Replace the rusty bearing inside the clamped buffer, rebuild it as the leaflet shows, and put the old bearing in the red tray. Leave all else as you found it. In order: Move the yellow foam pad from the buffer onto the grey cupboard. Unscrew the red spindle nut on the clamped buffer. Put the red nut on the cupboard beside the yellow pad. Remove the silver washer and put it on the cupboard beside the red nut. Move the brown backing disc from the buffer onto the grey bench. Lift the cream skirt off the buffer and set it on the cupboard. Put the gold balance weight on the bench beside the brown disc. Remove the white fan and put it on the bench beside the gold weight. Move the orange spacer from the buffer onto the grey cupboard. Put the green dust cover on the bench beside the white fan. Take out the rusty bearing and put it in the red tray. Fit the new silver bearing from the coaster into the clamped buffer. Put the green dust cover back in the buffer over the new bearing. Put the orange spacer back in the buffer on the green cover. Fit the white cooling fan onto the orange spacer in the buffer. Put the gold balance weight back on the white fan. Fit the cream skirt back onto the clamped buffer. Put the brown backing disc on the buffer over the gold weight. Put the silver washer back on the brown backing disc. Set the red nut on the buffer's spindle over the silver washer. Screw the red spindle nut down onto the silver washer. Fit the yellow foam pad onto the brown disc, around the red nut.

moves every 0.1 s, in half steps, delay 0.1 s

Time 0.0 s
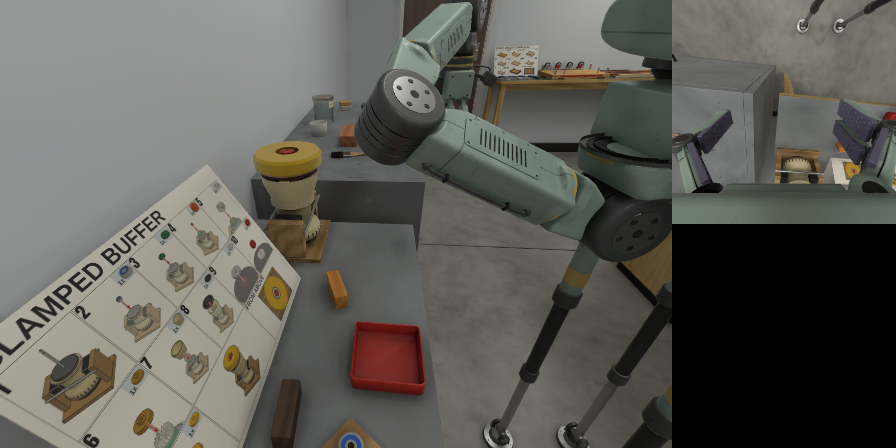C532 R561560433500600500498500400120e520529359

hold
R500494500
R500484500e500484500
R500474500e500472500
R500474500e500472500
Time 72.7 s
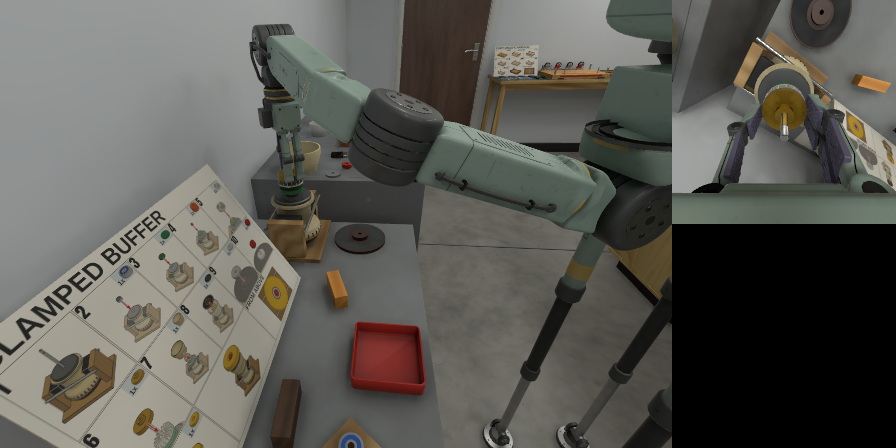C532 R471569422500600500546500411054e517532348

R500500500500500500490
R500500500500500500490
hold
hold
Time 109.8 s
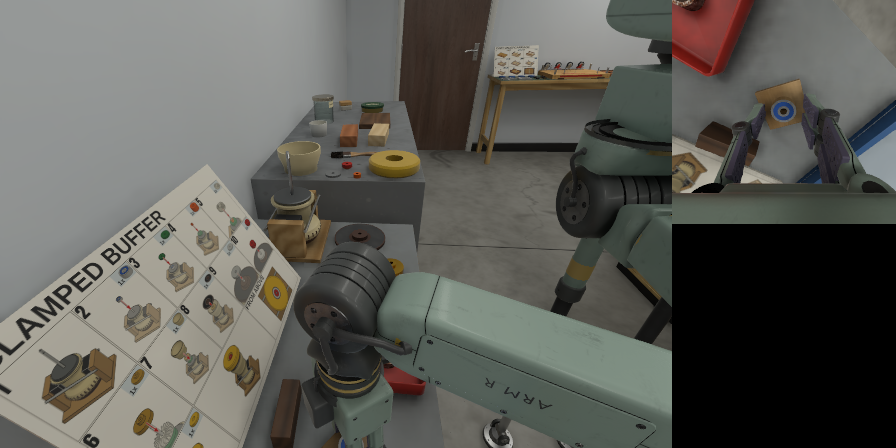C532 R501611299500600500546500411048e586558268

R500500500500500500460
R500500500500500500460
R500500500500500500460
hold
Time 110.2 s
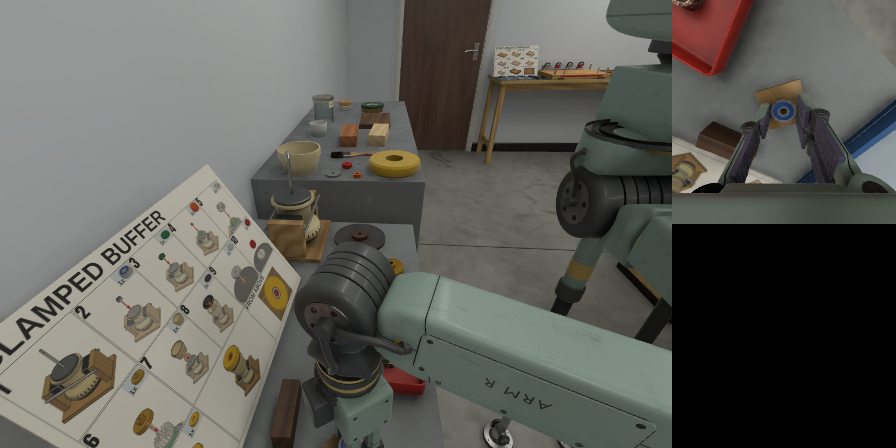C532 R501611299500600500546500411030e586558268

hold
hold
hold
hold
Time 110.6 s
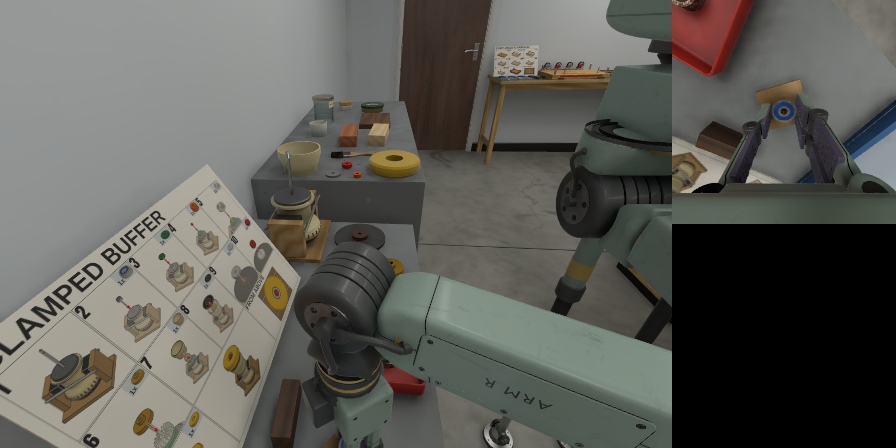C532 R501611299500600500546500411030e586558268

hold
R500490500
R499476503
R497450514
R493432531
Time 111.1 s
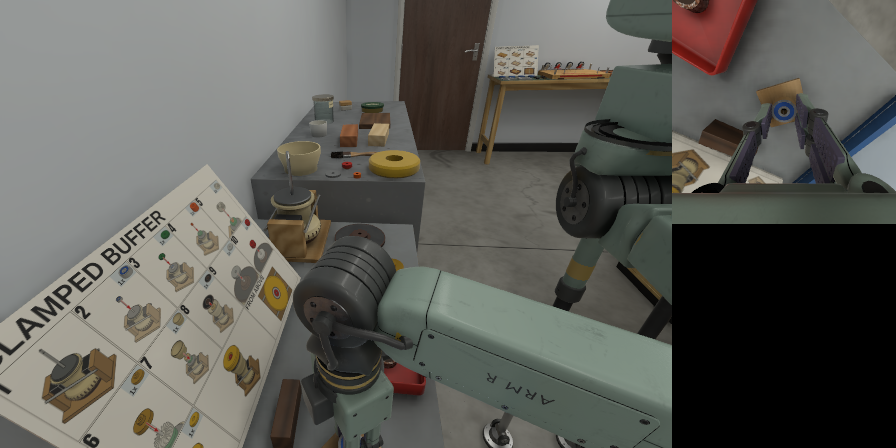C532 R501608299500600500546500411030e585555268

R486426554
R482432570
R480442582e452432526
R480452586e450430532
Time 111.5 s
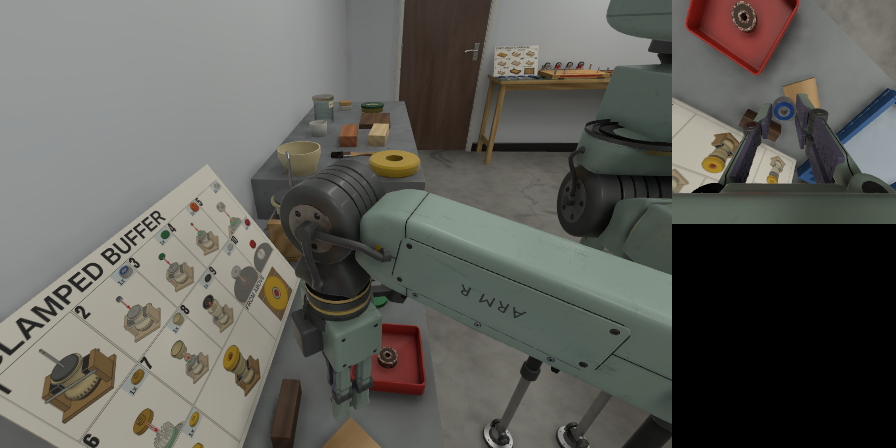C532 R499594310500600499546499411030e578548270

R478454592
R476458592
R476460588
R478456592
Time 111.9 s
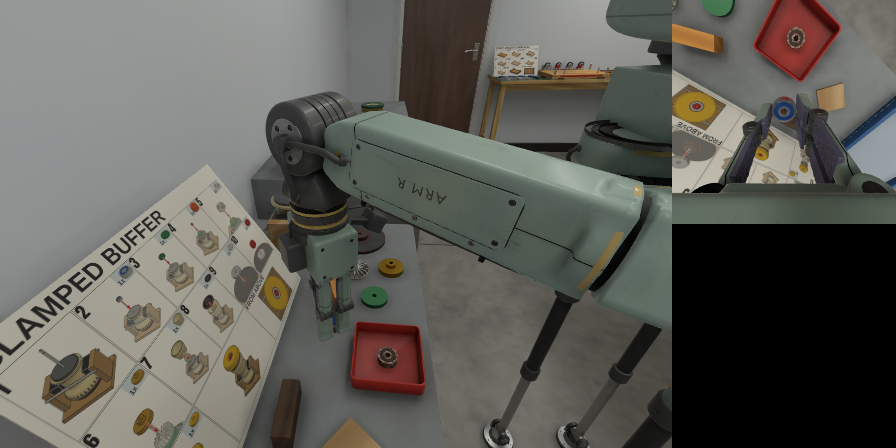C532 R494584329500600499546499411030e566536277

R479458589
R478458592e436480550
R477458590e437486552
R476458594
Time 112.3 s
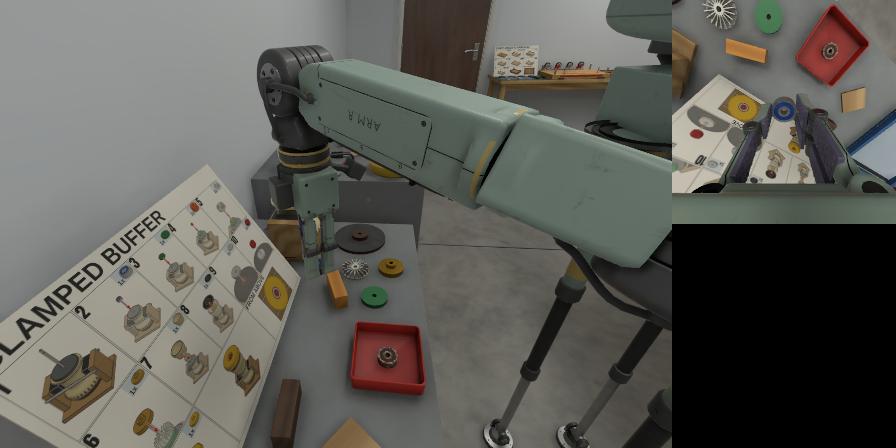C532 R489575349500600499546499411030e553530288

R476458594
R479460589
R479458589
R477458590
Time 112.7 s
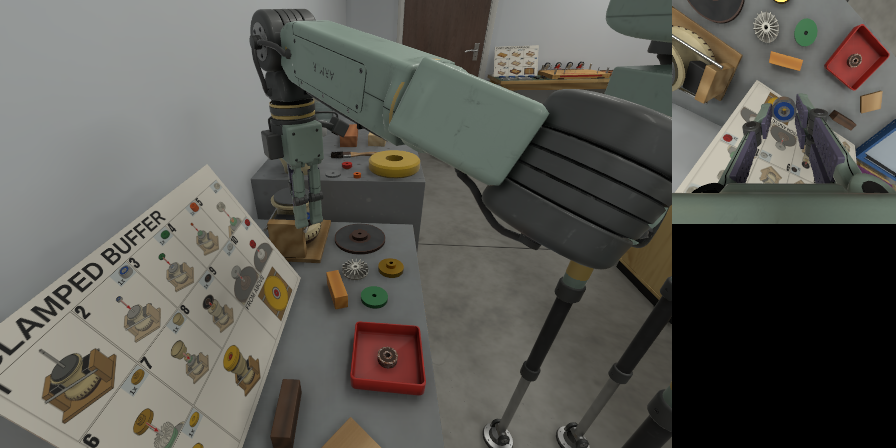C532 R484565369501600499546499411030e540525302

R478458592
R477458590
R477458590
R479458589
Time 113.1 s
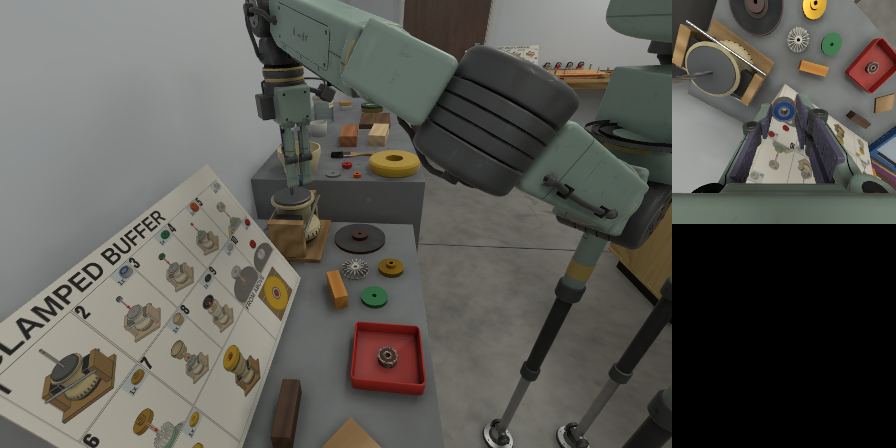C532 R479556389501600499546499411030e531520320

R478460594
R478466592
R478480587
R479498580
